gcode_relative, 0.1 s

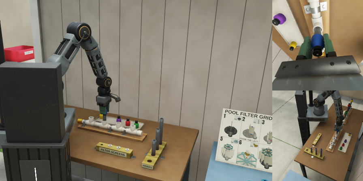R 309 -256 137, 0 -1 -100, -93 38 -1, 31. Base. Camera -1204 -368 774, 95 -5 -31, -4 -100 3

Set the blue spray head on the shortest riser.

G91 G1 X-0.1 Y-0.1 Z0.0 A0.3 B-0.4 C-12.0 S26.8
